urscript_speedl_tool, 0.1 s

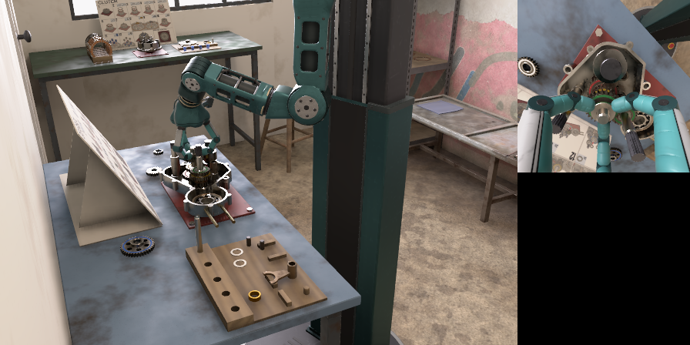R -186 548 1261, 1 100 0, 54 0 -84, 27, tips 0 -23 135, 19 11 135, -19 11 135. Base. Camera 1451, -1 43 90, 100 3 0

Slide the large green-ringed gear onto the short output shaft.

speedl(in_tool([0.003, 0.004, 0.048, 0.00, 0.00, 0.00]), a=5)
rq_move(233)
set_thumb([0.000, 0.000, 0.000])
set_index([0.000, 0.000, 0.000])
set_middle([0.000, 0.000, 0.000])
set_base([0.000, 0.000, 0.00])
